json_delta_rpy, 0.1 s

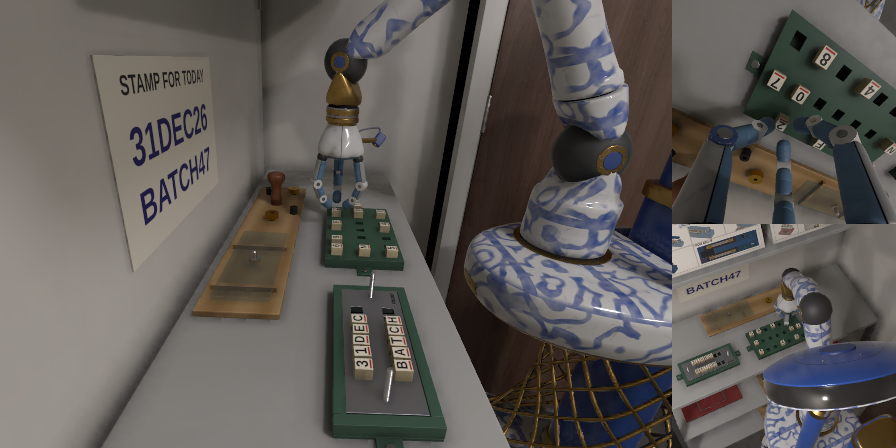R 473 -83 53, 0 0 -100, -1 100 0, 24, tips 0 -20 147, 18 10 146, -17 9 147. Base. Camera 492 611 307, -3 -91 -40, -100 0 5

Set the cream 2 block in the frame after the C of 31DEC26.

{"arm": {"position": {"x": 0.0, "y": 0.4, "z": -0.3}}}
